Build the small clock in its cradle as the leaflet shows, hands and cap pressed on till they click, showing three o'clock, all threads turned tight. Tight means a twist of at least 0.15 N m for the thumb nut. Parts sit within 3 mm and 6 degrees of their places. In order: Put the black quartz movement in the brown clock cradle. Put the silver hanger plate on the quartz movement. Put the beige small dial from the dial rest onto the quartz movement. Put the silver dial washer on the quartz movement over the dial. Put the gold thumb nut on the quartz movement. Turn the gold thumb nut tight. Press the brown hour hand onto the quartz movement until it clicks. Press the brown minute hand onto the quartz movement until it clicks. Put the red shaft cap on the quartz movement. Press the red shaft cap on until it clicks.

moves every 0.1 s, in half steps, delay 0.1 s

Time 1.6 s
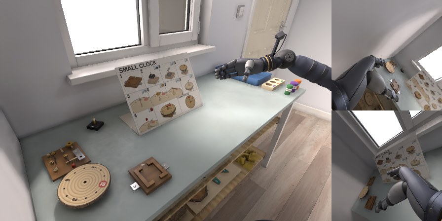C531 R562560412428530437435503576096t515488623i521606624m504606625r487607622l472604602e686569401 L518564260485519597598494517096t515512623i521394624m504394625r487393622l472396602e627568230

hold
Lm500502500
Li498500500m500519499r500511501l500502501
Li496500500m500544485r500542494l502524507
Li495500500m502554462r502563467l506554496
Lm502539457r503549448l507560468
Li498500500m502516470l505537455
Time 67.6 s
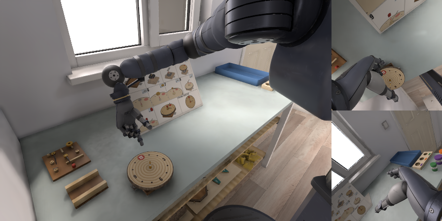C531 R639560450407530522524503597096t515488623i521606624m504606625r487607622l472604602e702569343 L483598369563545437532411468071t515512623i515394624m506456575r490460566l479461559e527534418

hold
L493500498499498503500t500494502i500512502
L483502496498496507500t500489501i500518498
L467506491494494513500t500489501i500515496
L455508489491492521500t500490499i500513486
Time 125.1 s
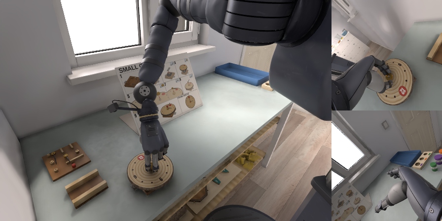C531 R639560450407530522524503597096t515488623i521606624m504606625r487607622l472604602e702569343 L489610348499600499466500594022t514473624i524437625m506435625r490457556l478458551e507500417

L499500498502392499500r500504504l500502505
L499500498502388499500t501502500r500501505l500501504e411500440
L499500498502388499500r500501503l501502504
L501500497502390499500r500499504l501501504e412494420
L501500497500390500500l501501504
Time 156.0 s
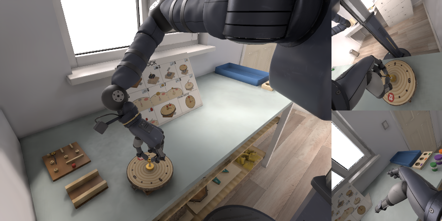C531 R639560450407530522524503597096t515488623i521606624m504606625r487607622l472604602e702569343 L489606348500600499405500531002t518467607i519444609m506456565r490458557l478459552e498511413

L502502499500510500500
L502502499500510500500
L500508500
L500512500500502500500
L500508500
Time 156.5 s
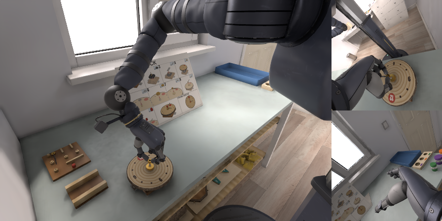C531 R639560450407530522524503597096t515488623i521606624m504606625r487607622l472604602e702569343 L490608348500600500407500538002t518467607i519444609m506456565r490458557l478459552e500512414

hold
hold
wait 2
L500508500
L500514500
L499516498
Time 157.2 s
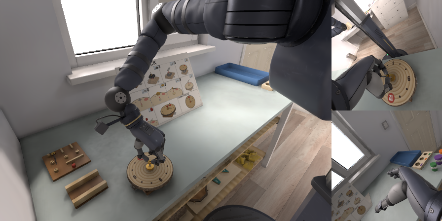C531 R639560450407530522524503597096t515488623i521606624m504606625r487607622l472604602e702569343 L490609348500600500408500538002t518467607i519444609m506456565r490458557l478459552e500513414

L500516500
L500512500
Lt500497499
hold
hold
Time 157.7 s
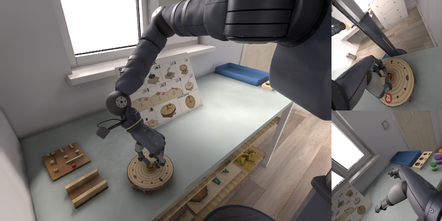C531 R639560450407530522524503597096t515488623i521606624m504606625r487607622l472604602e702569343 L490612348500600499407500538002t518466606i519443608m506456565r490458557l478459552e500515413

hold
Lt501491496i502511494m500500501r500500501l501500501
L499504498t501483491i503517489
L499508498t502477486i503522483m500500499
L498514501r500500499l500500499
L499520503m500499498
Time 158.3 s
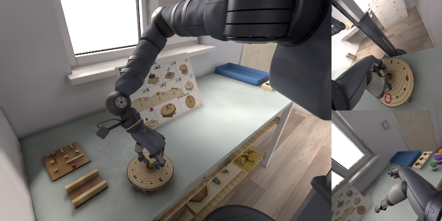C531 R639560450407530522524503597096t515488623i521606624m504606625r487607622l472604602e702569343 L490612348500600499407500538002t517466606i519443608m506456564r490458558l479459552e500516413

L499524503t504477485i504522484r500499498l500499499
hold
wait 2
L501524502
L501528502
L501530502
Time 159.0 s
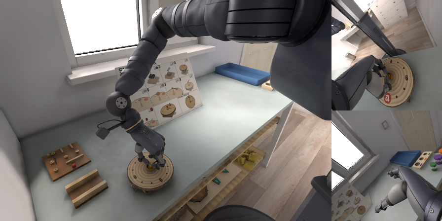C531 R640560450407530522524503597096t515488623i521606624m504606625r487607622l472604602e702569343 L490613348500600499407500538002t516466606i519443607m506455563r490457556l478458551e500516413

L501532502
L501532502
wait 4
L501522502
L501514502
L501508502
L501502502t503482491i503518490
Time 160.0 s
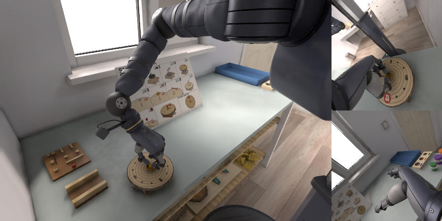C531 R639560450407530522524503597096t515488623i521606624m504606625r487607622l472604602e702569343 L489613348500600499407500538002t516466605i519442607m506455563r490457556l478458551e500516413

L501502502t501494497i501507497
Lt500501499i500499499
Lt500502499i500497499
Lt500504499i500496499
Lt500505500i499493500m500500501r500501501l500500501
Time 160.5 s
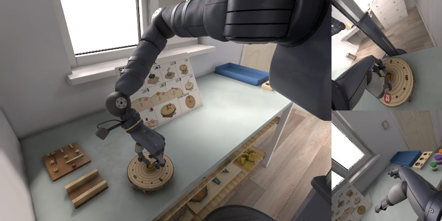C531 R639559450407530522524503597096t515488623i521606624m504606625r487607622l472604602e702569343 L490613348500600500408500538003t516467605i519442607m506455563r490457556l478458551e500516413

Lm500501505r500502503l500502503
Lt501501501m500500506r500503504l501503504
L500498500t501500501m500500506r500501506l500501504
L500488500m500501505r500501504l500500503e496486500
L500474500m500501504r500500504l500500503
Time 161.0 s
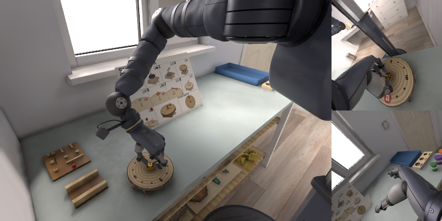C531 R639559450407530522524503597096t515488623i521606624m504606625r487607622l472604602e702569343 L490612348500600499407500538011t517471606i518435607m506455569r490460561l478460555e500516413

L497456499501502502500m500501503
L494446502501506504500t500501500i499498500r500500502
L482458504504518511500l501500501
L468476506507532519500r500500501
L454490509507542525500l500500501e530476517
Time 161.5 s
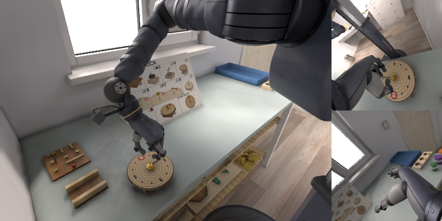C531 R639559450407530522524503597096t515488623i521606624m504606625r487607622l472604602e702569343 L488602349496600502410496544012t517472606i517434607m506457574r490460565l478460558e503507416

L447496512504548528500e534480517
L442496511501552530500
L442498511498554529500
L441500514494554528500
L438502513490552525500
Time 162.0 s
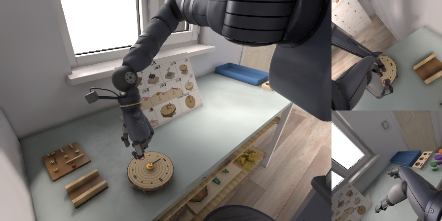C531 R639560450407530522524503597096t515488623i521606624m504606625r487607622l472604602e702570343 L472600352474596512443474578012t517472606i517433607m506457574r490460566l478461559e512504420

L437504513487552522500
L437506513484554521500
L435508516481554518500
L435508516480552514500
L435510516478552510500
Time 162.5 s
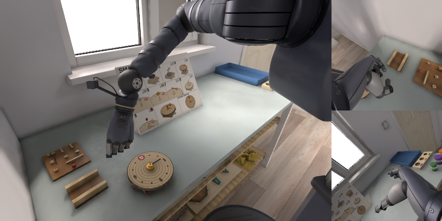C531 R639559450407530522524503597096t515488623i521606624m504606625r487607622l472604602e702570343 L454601356462591517494480598012t517472606i517433607m506457574r490460566l478461559e522514422

L435510514478554508500
L433512515477554507500
L434512517475554503500e513582472
L434512517477554500500e499572468
L433514515476552498500
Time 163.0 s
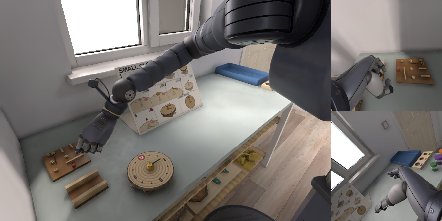C531 R639559450407530522524503597096t515488623i521606624m504606625r487607622l472604602e702569343 L436604361465592515543502590012t517472606i517433607m506457574r490460566l478461559e528536418

L432514513477552496500
L433514515478554493500
L435514514479556491500
L435514514481556490500
L433514515482554487500
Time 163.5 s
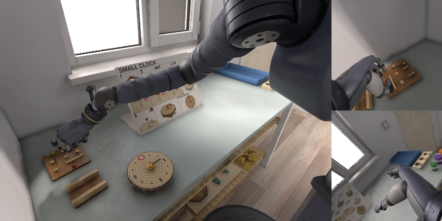C531 R639560450407530522524503597096t515488623i521606624m504606625r487607622l472604602e702569343 L419607365476597510582515555012t517472606i517433607m506457574r490460566l478461559e523556404

L432514513484554487500
L432514513486556486500e430532417
L435516514487554483500
L444516510492546484500
L456516508495536487500
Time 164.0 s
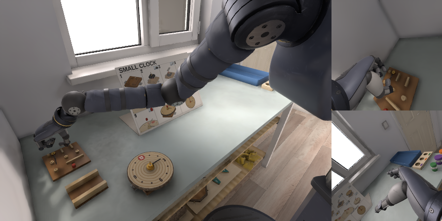C531 R639559450407530522524503597096t515488623i521606624m504606625r487607622l472604602e702569343 L401612369493600502600507505012t517472606i517433607m506457574r490460566l478461559e506566385

L474520505497522493500
L490522502
L497514499502502499500
hold
hold
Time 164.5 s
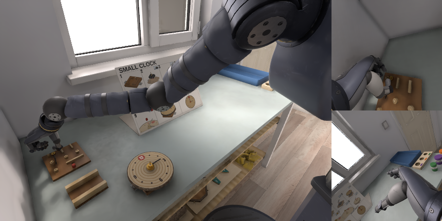C531 R639560450407530522524503597096t515488623i521606624m504606625r487607622l472604602e702569343 L395617370500600500599500487012t517472606i517433607m506457574r490460566l478460559e497565376

hold
hold
L500508500
L502516499
L502522499
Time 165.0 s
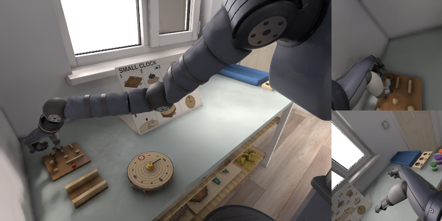C531 R639560450407530522524503597096t515488623i521606624m504606625r487607622l472604602e702569343 L395618370500600501599500487012t517472606i517433607m506457574r490460566l478460559e497565376

L500522500
L499518498498500501500
L500514500
L500508500
L500502500
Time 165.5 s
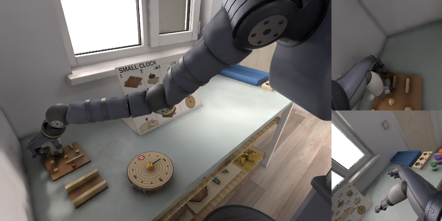C531 R639560450407530522524503597096t515488623i521606624m504606625r487607622l472604602e702569343 L395623370500600500599500487012t517472606i517433607m506457574r490460566l478460559e497566374

hold
Lt500496500i500504500
Lt500495500
Li500504500
Li500505500
hold
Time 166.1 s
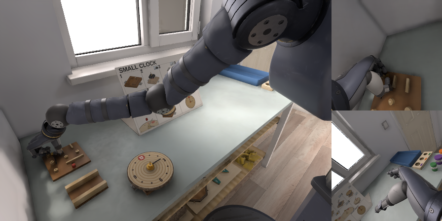C531 R639560450407530522524503597096t515488623i521606624m504606625r487607622l472604602e702569343 L395623370500600500599500487006t517468606i518437607m506457574r490460566l478460559e497566374

Lt500499500i500505500
Lt500498500i500505500
Lt500497500i500505500
Lt500501500i500501500
Lt501499498i501502498m500500499r500500499l501500499
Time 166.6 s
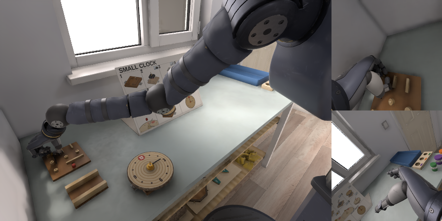C531 R639560450407530522524503597096t515488623i521606624m504606625r487607622l472604602e702569343 L395623370499600500599501487002t517466607i518442609m506457574r490460566l478460559e497566374

Lt501497497i501504497m500500497r500500497l501500497
hold
Lm500500497r500500497l500500498
Lm500500497r500500497l500500498
Lt499497499m500500497l500499498
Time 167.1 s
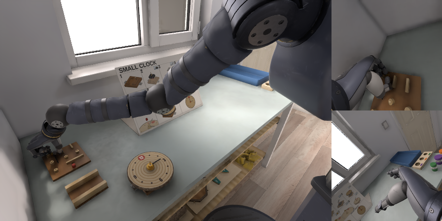C531 R639560450407530522524503597096t515488623i521606624m504606625r487607622l472604602e702569343 L395623370500600500599500487002t518466606i519442608m506457570r490460562l479460556e497566374

L500498500m500500497r500500497l501499498
L500488500
L500478500m500500497r500499498l500499498
L500462500
L500448500
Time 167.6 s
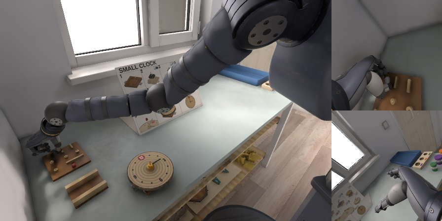C531 R639560450407530522524503597096t515488623i521606624m504606625r487607622l472604602e702569343 L395620370500600500599500487002t517466606i519442608m506456566r490459559l479459553e497566375

L504430499500496500500m500499499r500499499
L510422498500490500500e502484533
L526438495500476500500e519486544
L541464491499462498500e535492549
L553488488499450498500e548496553
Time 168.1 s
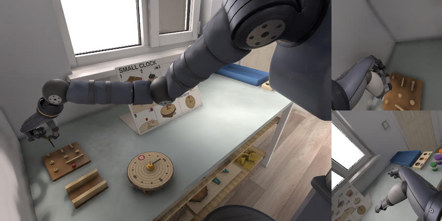C531 R639559450407530522524503597096t515488623i521606624m504606625r487607622l472604602e702569343 L401602368500600500600500504002t517466606i519442608m506456564r490458558l478459552e502563385

L559498486500442500500
L563502487500438500500
L563502487500438500500
L563504487497438499500
L563504485497438499500
